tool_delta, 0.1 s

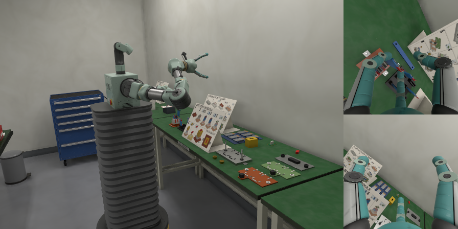R 188 116 1722, 74 7 66, 67 -3 -74, 142, tips 0 -82 147, 71 41 147, -71 41 147. L 40 530 2391, 54 77 35, 74 -63 23, 53, tips 0 40 146, 27 -15 151, -28 -16 152. Base. Camera 1504, -1 24 97, 100 6 0

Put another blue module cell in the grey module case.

R500500500500500500500 L494496505499505504496t500501501i497501500m503501499 B500500500
